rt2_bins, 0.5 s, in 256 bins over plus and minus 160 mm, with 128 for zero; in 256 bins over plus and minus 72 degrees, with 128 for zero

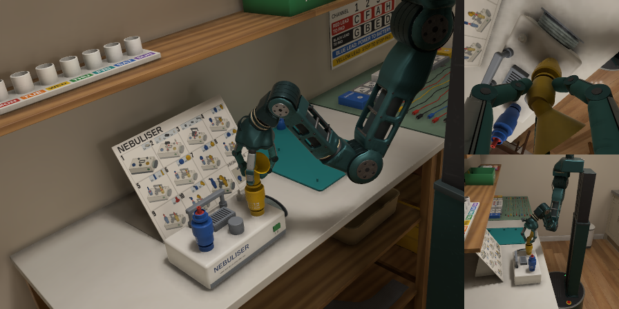R 291 347 194, 12 12 -98, -95 -29 -16, 29, tips 0 -23 152, 21 12 151, -19 11 152. Base. Camera -641 886 827, 78 -41 -47, -52 -84 -13

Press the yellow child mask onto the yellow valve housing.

0 128 128 113 128 128 128 231 128 134 123 121 125 122 135 124 120 128 128 128
